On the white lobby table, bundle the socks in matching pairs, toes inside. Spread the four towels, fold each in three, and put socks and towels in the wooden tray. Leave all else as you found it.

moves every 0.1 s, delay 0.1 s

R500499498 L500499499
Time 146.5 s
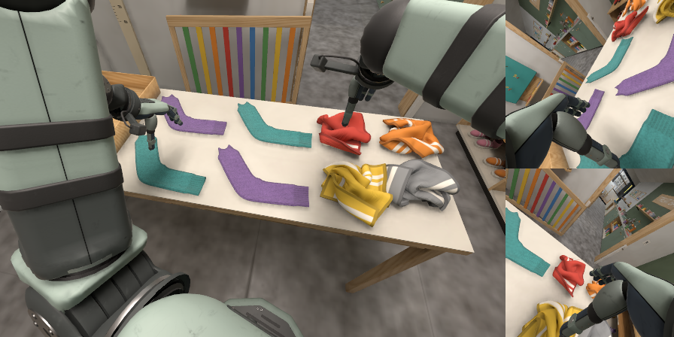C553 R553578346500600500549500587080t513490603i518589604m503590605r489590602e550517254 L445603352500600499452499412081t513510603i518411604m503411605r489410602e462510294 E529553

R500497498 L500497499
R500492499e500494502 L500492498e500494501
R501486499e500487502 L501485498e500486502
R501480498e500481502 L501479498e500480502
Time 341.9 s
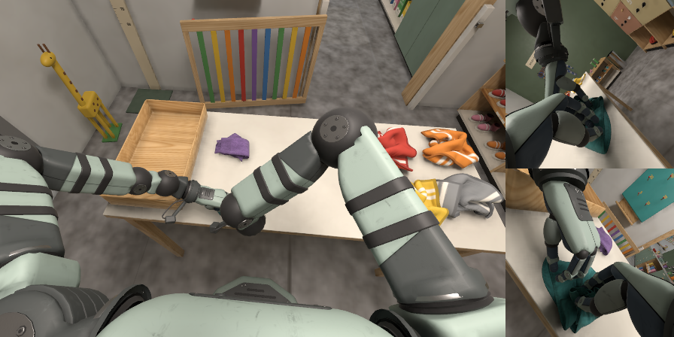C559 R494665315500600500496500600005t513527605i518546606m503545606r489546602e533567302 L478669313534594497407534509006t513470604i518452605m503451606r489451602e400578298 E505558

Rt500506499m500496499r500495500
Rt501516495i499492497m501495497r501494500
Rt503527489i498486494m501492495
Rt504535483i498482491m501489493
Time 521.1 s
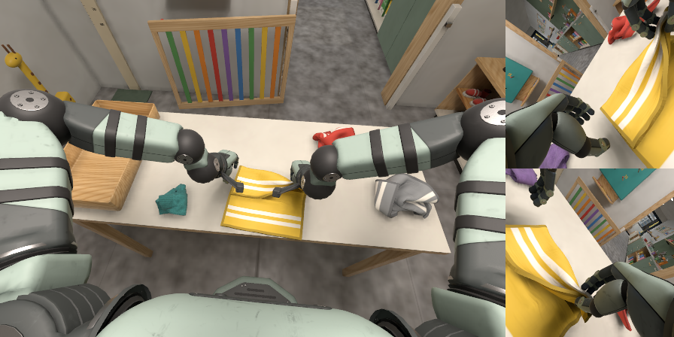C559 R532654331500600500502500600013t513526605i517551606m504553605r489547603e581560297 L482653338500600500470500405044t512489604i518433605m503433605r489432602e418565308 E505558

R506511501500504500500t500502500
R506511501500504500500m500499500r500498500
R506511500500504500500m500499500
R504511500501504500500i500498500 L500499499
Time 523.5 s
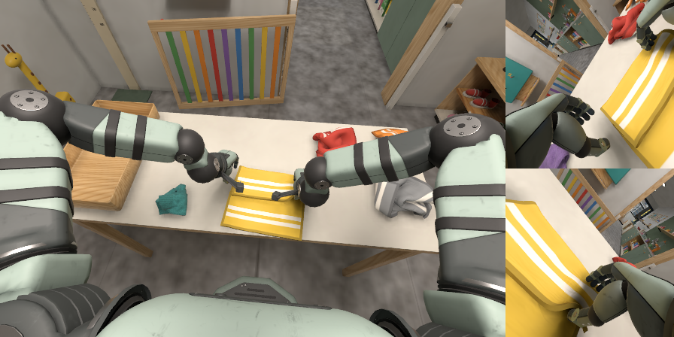C559 R536666331500600501515499599053t513507605i518572605m504572605r489573602e578569300 L482653338500600500470500405044t512489604i518433605m503433605r489432602e418565308 E505558

R500475499500497500500e509485495
R500468499500496500500
R500470498500497500500
R500481498500498500500
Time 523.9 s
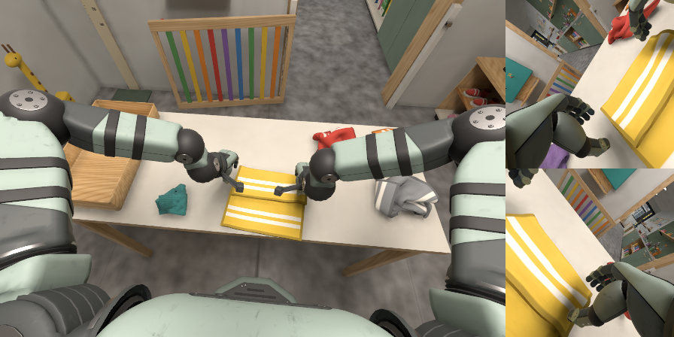C559 R536655332500600501511499599053t513507605i518572605m504572605r489573602e581563298 L482652338500600500470500405044t512489604i518433605m503433605r489432602e418564308 E505558

hold
hold
hold
hold
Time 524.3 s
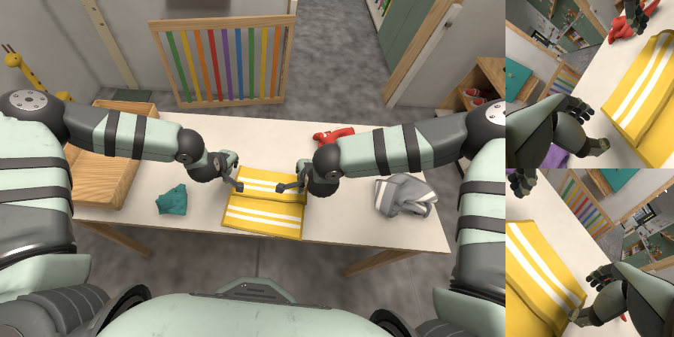C559 R536652331500600501510499600053t513507605i518572605m504572605r489573602e582560297 L482652338500600500470500405044t512489604i518433605m503433605r489432602e418564308 E505558

B499500500
B490500500
B475500500
B462501500
B459501500
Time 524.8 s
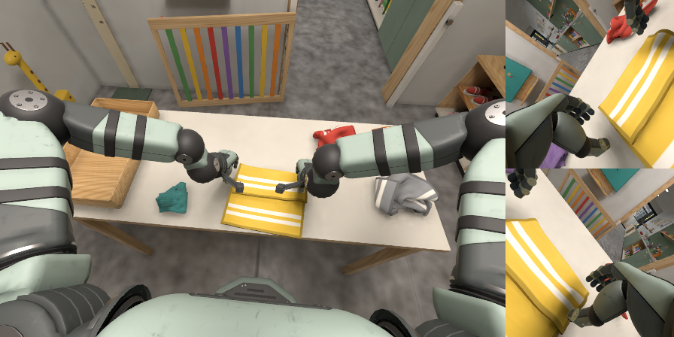C559 R536653330500600500510500600053t513507605i518572605m504572605r489573602e582559294 L482653336500600499470499405044t512489604i518433605m503433605r489432602e418564305 E505558

R499497496 B465500500
B482500500
hold
hold
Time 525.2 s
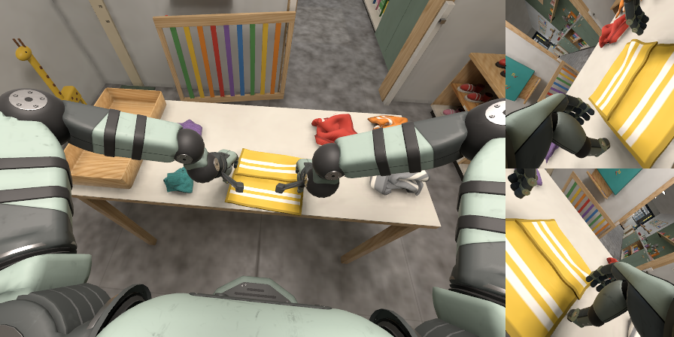C558 R536651333500600502509498600053t513507605i518572605m504572605r489573602e582560301 L482651339500600501470501405044t512489604i518433605m503433605r489432602e419565312 E505558

hold
hold
hold
hold
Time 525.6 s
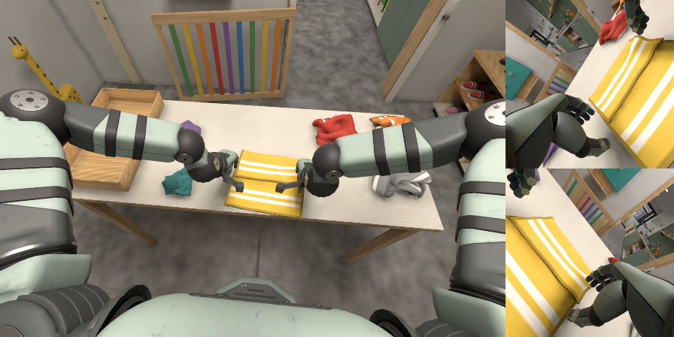C559 R536652331500600500510500600053t513507605i518572605m504572605r489573602e582559296 L482653337500600500470500405044t512489604i518433605m503433605r489432602e418564307 E505558

hold
hold
hold
hold
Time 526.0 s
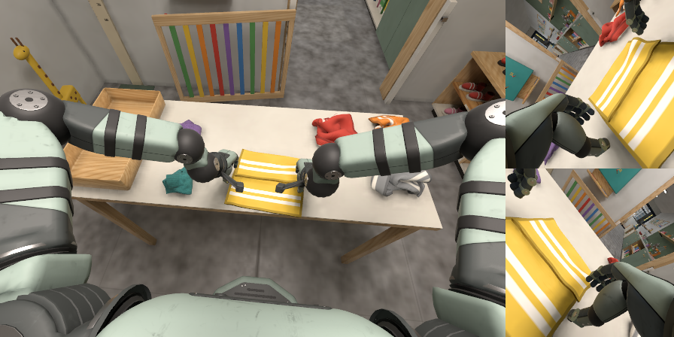C559 R536652332500600501510499600053t513507605i518572605m504572605r489573602e582560297 L482652338500600500470500405044t512489604i518433605m503433605r489432602e418564308 E505558

R498504492t500503500i500498500m500497500r500497500 L501505493t500497500i500503500m500503500r500503500
R497510486501501500500t500506500i500494500m500494500r500493500 L503511489501499500500t500495500i500505500m500505500r500505500
R497514484501501500500t500509500i500491500m500491500r500490500 L504514487502499499500t500495500m500505500
R496514486501501500500t500503500i500496500m500499500r500495500 L503514488502499499500t500495500i500505500m500505500r500505500
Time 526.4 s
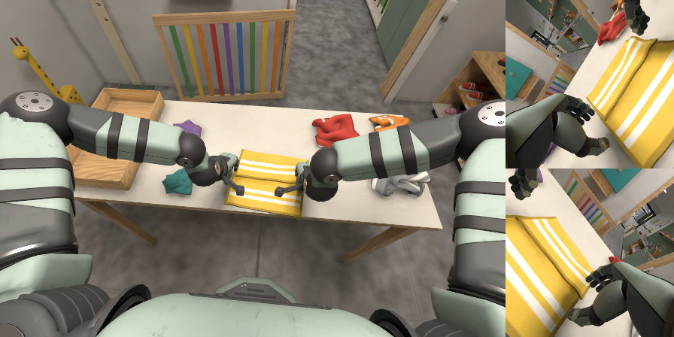C558 R535655329500600501510499599048t513509605i518570605m504569605r489570602e580561298 L483655336500600500470500405040t512487604i518435605m503435605r489434602e419566309 E505558

R496514485501501500500t500508499i500496499m500498499r500495500 L503514488501499500500t500496500
R496513484t500500499i500498500m500499500r500499500 L503514487501499500500i500502500
R497513484501501500500t500503500i500495500m500495500r500497500 L503514487501499500500t501490498i500505499m500503499
R496514484502501500500t500502500 L504514487501499499500t500499500i500500501m500500499
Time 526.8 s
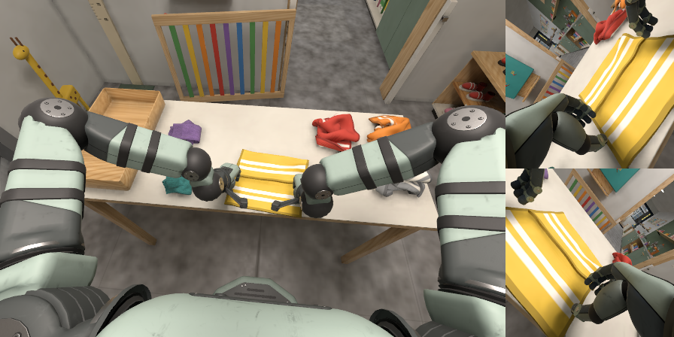C559 R534661323500600502511498599035t513516604i518564605m504565605r489563602e576566300 L484661331500600502472502404030t513482604i518440605m503440605r489439602e422571310 E505558

R496514485t500502500i500499500m500499500 L504513488502499499500i500499500m500499500
R496513486501501500500t501514497i500493498m500497499 L503513488
R498508490t500500501i500499500m500499500 L502508492501499500500
Rt500502500i500498500 L501503496
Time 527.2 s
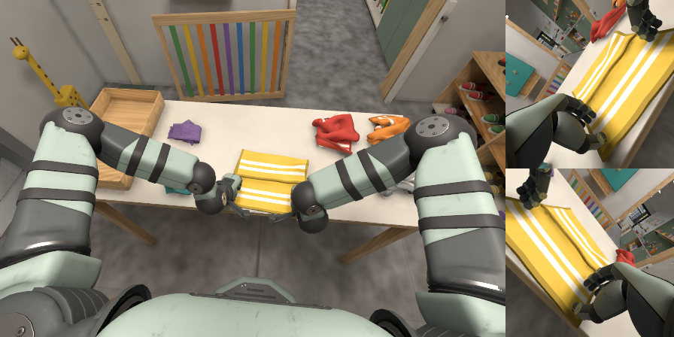C559 R532667317500600504512496599028t513519604i518560605m504562605r489561602e570572302 L485667326501600504473505404028t513480604i518440605m503440605r489439602e425576311 E505558

Rt499495501i500503501m500500501
R500499499
hold
R500500499 L500500499
R500502499 L500502499
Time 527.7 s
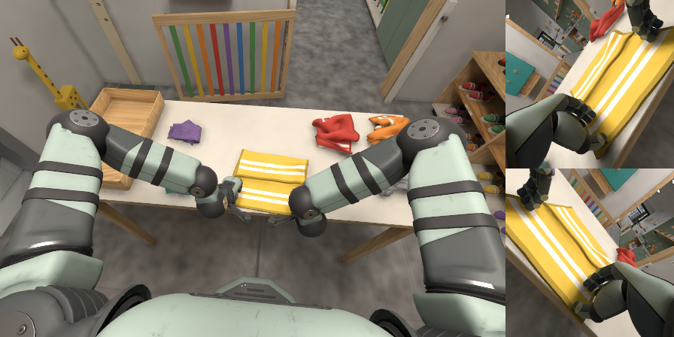C559 R532667317500600505513495599029t513519604i518560605m504561605r489561602e569573302 L485668325501600505474505404029t513481604i518440605m503439605r489439602e426577311 E505558

R500503499 L500503499
R500503499 L501503499
R500503498 L501503499
R500503498 L500503499
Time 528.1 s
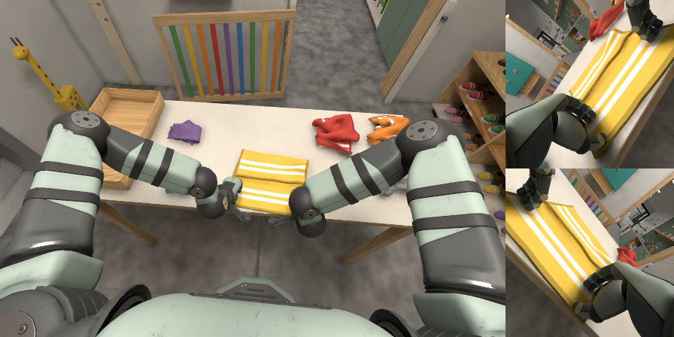C559 R532669317500600504513496599029t512519604i518560605m504561605r489561602e569574302 L485669325501600505474505404029t513481604i518440605m503439605r489439602e426578311 E505558

R500502499 L500502500
R500502499 L500502499
R500502499 L500502499
hold
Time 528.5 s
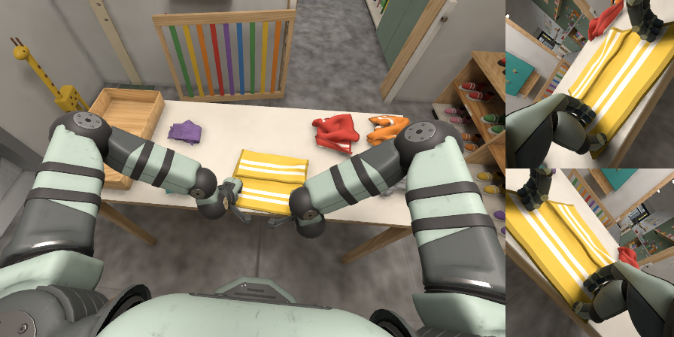C558 R532670317500600505513495599028t512519604i517560605m504560605r489561602e569575303 L485670326501600505474505404029t512481604i518440605m503439605r489439602e426578312 E505558

hold
Rt500503501i500497500m500496500r500497500 Lt500498500i500502500m500503500r500503500
Rt500504500i500495500m500495500r500495500 Lt500496500i500504500m500505500r500504500
Rt500505500m500495500 Lr500504500
Rt500506500i500495500m500495500r500495500 Li500504500m500505500r500504500
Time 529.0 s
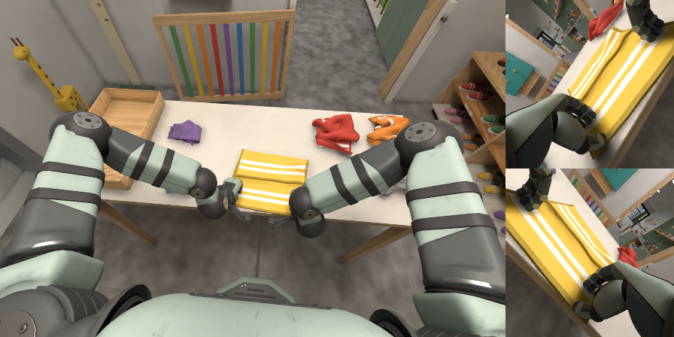C558 R532670317500600505513495599025t512519605i517557605m504557605r489558602e569575303 L486670326501600505474505404025t512480604i518442605m503442605r489442602e426578312 E505558

Ri500495500m500495500r500495500 Lt500497500i500504500m500505500r500504500
Rt501501500i500495500m500495500r500495500 Lt500497500i500504500m500505500r500504500
Ri500494500m500495500r500495500 Lt500496500i500504500m500505500r500504500
Ri500494500m500495500r500495500 Li500504500m500505500r500504500
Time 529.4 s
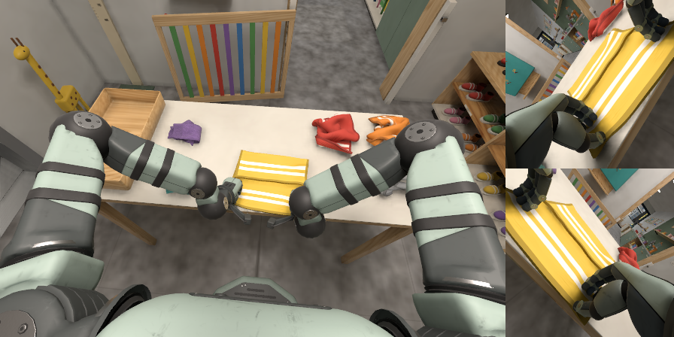C558 R532670317500600504513496599019t512520605i517552605m504552605r489553602e569575303 L486670326501600505474505404019t512478604i518446605m503447605r489446602e426578312 E505558

Ri500494500m500495500r500495500 Lt500496500i500504500m500506500r500504500
Ri500494500m500495500r500495500 L500502499t501496500i500504500m500506499r500504500
Ri500494499m500494500r500495500 Lt501496500i500504500m500506499r500504500
Ri500493499m500494500r500495500 Lt500495500i500504500m500506500r500504500
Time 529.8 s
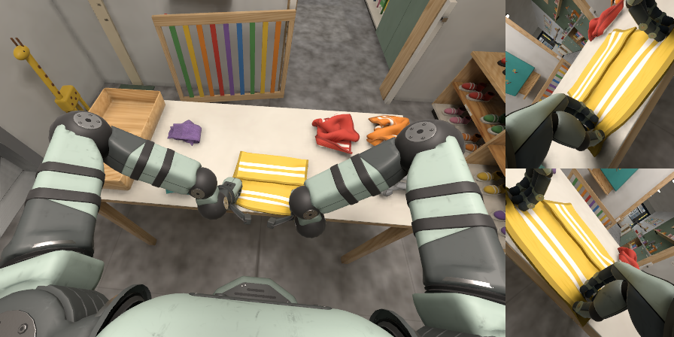C558 R532670317500600504513496599014t512519605i517546606m504547606r489547602e569575303 L486670326501600505474505404011t512475604i518451605m503453606r489451602e426578312 E505558

Ri500494498m500494499r500495500 Li500505500m500505500r500505500
Rm500494500r500494500 Lt500495500i500505500m500505500r500505500
Rt501515497i499496498m500497498 Lt500494500i500505500m500506500r500505500
Rt502527492i499492496m500495497 Lt500498500i500506499r500505500
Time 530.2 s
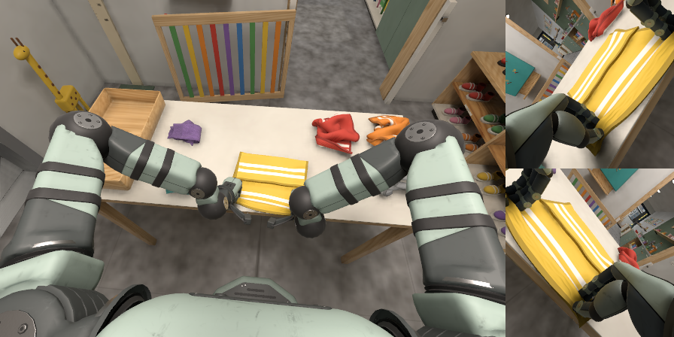C558 R532670317500600504513495599006t512519605i517537604m504539605r489540602e569575303 L486670326501600505474505404004t512473605i518455606m503458606r489457602e426578312 E505558

Rt504535486i498487493m501493495 Li500506498m501503499r500504500
Lt502484495i499508497m501506496
Lt503473489i498513494m502509494
Rt504532486i498486492m502493497 Lt504465483i498518491m502512493
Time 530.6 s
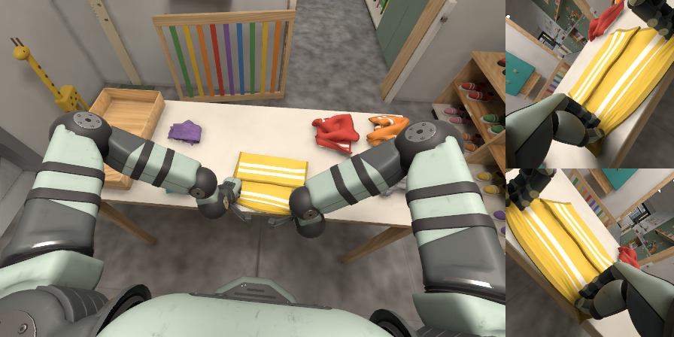C558 R532670317500600504513496599000t512525604i517536603m503537603r489538602e569575303 L486670326501600505474505404002t512473605i518458605m503459607r489461602e426578312 E505558

Rt504532486 Lt504466484
Lm503511494
Rt504532486
Rm502492496
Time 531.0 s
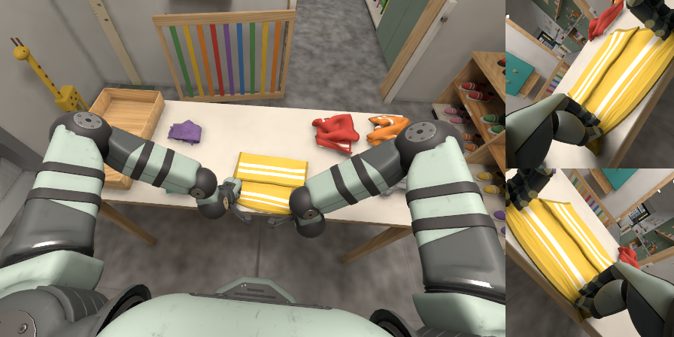C558 R532670317500600504513496599000t513525604i517537604m503537604r489538602e569575303 L486670326501600505474505404000t512471605i517458605m502459606r489461602e426578312 E505558

hold
R500501500t504532486 L500501500499500500500
R500499501499500500500e505500499 L500499501e498501498
R500497502498500500500 L500497502498500501500e498500500
R501495502 L500495502498500501500
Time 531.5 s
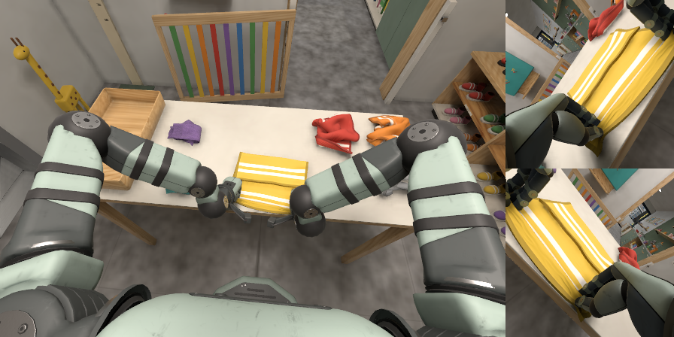C558 R532669317500600503513497599000t513526605i518538604m503537605r489538602e570575303 L486670326501600504474504404000t512471605i517458605m503459606r489461602e426578311 E505558

R501491503498500500500t503532485 L501491504498500501500
R502487507496500500500 L502487507496500501500
R502485511494500501500 L503484510495500501500
R502484512494500501500 L503483512495500502500
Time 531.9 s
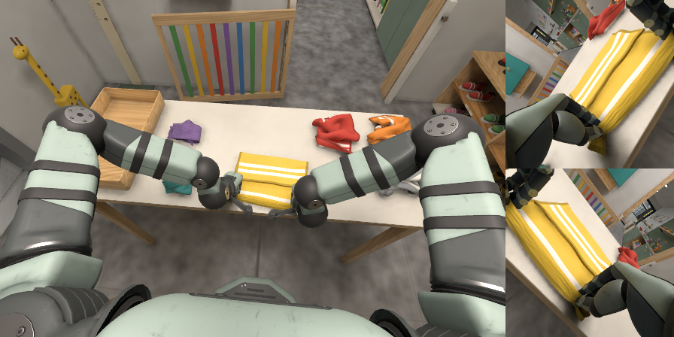C559 R533665320500600498513502599000t513526605i518538604m503537605r489538602e573571302 L486666328500600498474498404000t512471605i517458605m503459607r489461602e426575311 E505558

R502483513494500501500 L503484513494500502500
R503483514492500501500 L503484514492500503500
R503483514491499501500 L503483514491500503500
R503483515491499501500 L503483514491500503500
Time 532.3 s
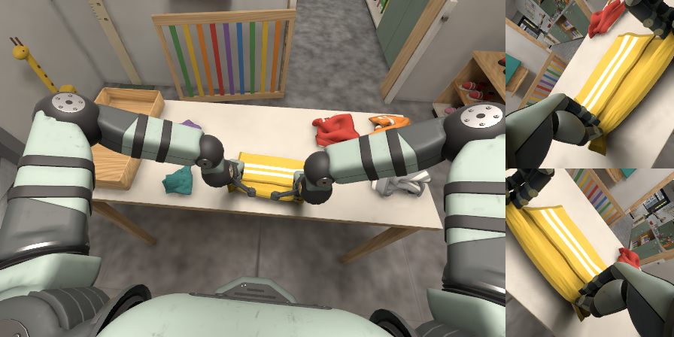C559 R534658325499599488513513598000t513526605i518538604m503537605r489538602e578563299 L487659334496599488474488404000t512471605i517458605m503459607r489461602e427569311 E505558

R503487515491500501500 L503487514491500502500
R503494514491500501500 L503494515492500502500
R503500514492500501500 L503499515492500502500
R503501515492500501500 L503501515492500503500
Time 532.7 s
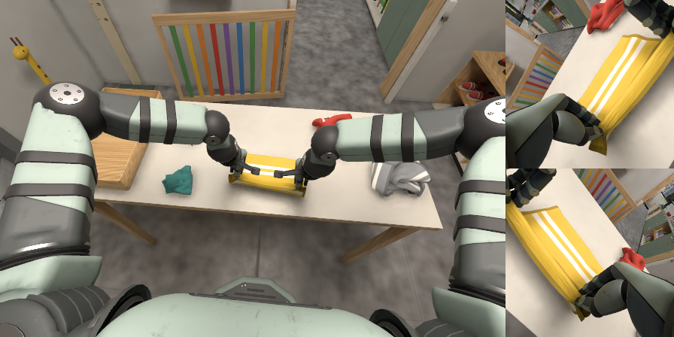C559 R535654331497597475512526596000t513526605i518538604m503537605r489538602e581559297 L488655340493597476474475407000t512471605i517458605m503459607r489461602e430564312 E505558

R503503514492500501500 L503503514492500503500
R502507513493500501500 L503507512493500502500
R502510512493500501500 L502510511494500501500
R502510512493500501500 L502511512494500502500
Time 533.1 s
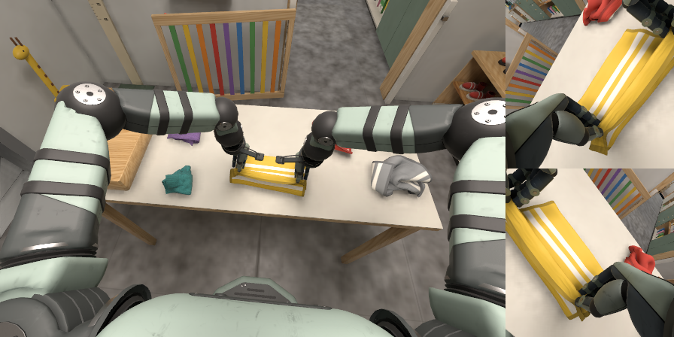C559 R536656337495593464512536592000t513526605i518538604m503537605r489538602e579561298 L490657346490593465475464410000t512471605i517458605m503459607r489461602e437565313 E505558

R502510510494500500500 L502510511494500502500
R502510508496500500500 L502510508495500501500
R501511505497500501500 L501510506497500501500
R501510505497500501500 L501510505497500501500
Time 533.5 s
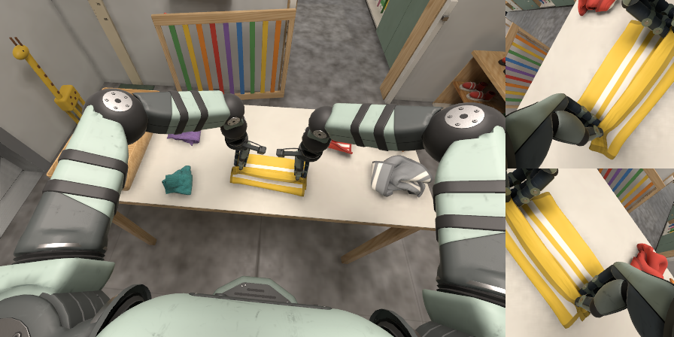C559 R537661341494590456511544589000t513526605i517538604m503537605r489538602e575565300 L490661350488590457476456413000t512471605i517458605m503459607r489461602e444569314 E505558

R501507503497500500500 L501507503
R500503501 L500503501499500500500
L499501499
hold
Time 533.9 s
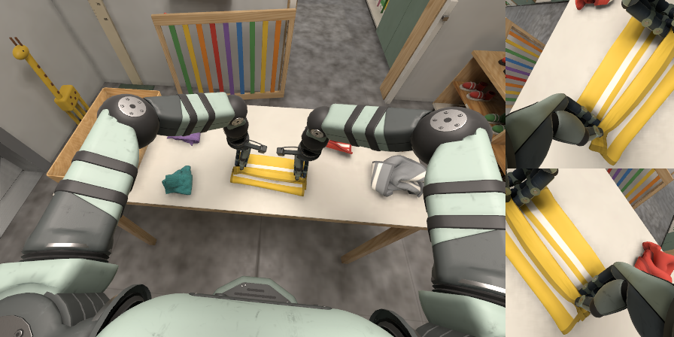C559 R537664342494588453511547588000t513526605i517538604m503537605r489538602e572567301 L491664351488588455477453415000t512471605i517458605m503459607r489461602e448572314 E505558

hold
hold
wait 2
L499499498
hold
